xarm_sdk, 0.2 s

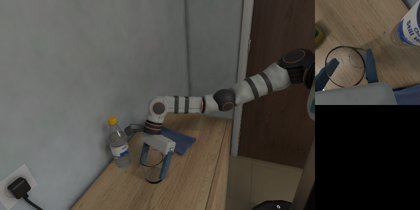R 651 -234 53, 45 21 -87, 41 -91 -1, 91. Camera 720 280 556, -24 -84 -48, -93 34 -12
arm.set_servo_cartesian([651.4, -234.0, 52.8, -179.5, -29.8, 24.0])
arm.set_gripper_position(803)

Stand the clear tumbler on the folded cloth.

arm.set_servo_cartesian([651.5, -234.0, 52.3, -179.9, -29.6, 24.2])
arm.set_gripper_position(617)
